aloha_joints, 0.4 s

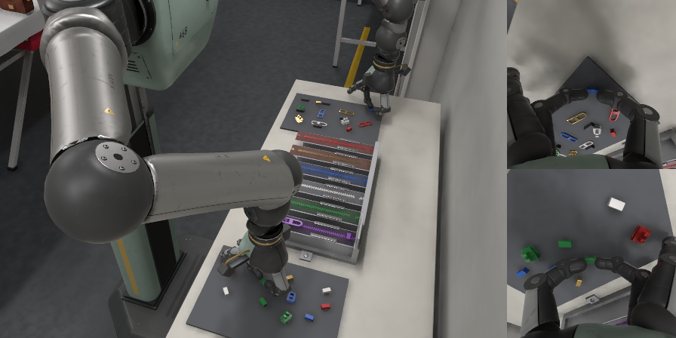R joints 92 59 -123 123 -61 -15 0, 374 -288 14, -2 2 -100, -86 52 3, 10, tips 0 -16 129, 23 98 133, 0 12 130, -23 98 133. L joints 95 52 -125 94 -61 1 -101, 503 371 15, -3 3 -100, 61 -79 -4, 10, tips 0 16 129, 23 -99 132, 0 -12 130, -23 -99 132. Torso joints 804. Base. Camera 511 -760 761, -23 70 -67, 95 31 0
[1.662, 0.906, -2.188, 1.638, -1.061, 0.018, -1.767, 0.08, 0.000, 0.016, 0.129, 0.023, -0.099, 0.132, 0.000, -0.012, 0.130, -0.023, -0.099, 0.132, 1.600, 1.035, -2.150, 2.144, -1.072, -0.254, 0.006, 0.08, 0.000, -0.016, 0.129, 0.023, 0.098, 0.133, 0.000, 0.012, 0.130, -0.023, 0.098, 0.133, 0.804, 0.000, 0.000, 0.000]

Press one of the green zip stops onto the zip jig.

[1.664, 0.907, -2.187, 1.640, -1.063, 0.018, -1.767, 0.00, 0.000, 0.013, 0.128, 0.023, -0.091, 0.137, 0.000, -0.008, 0.129, -0.023, -0.092, 0.137, 1.602, 1.034, -2.149, 2.148, -1.076, -0.253, 0.011, 0.00, 0.000, -0.015, 0.129, 0.023, 0.092, 0.138, 0.000, 0.010, 0.129, -0.023, 0.092, 0.138, 0.804, 0.000, 0.000, 0.000]
